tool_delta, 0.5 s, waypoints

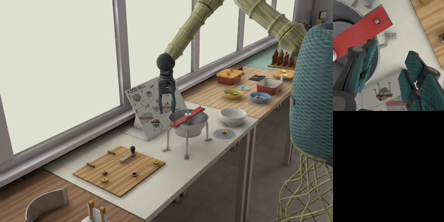R -9 677 1586, 1 100 0, -99 1 -10, 45. Base. Camera 916, -1 40 92, 100 2 0

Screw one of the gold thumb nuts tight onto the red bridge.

R581567554499500461497 B500500500
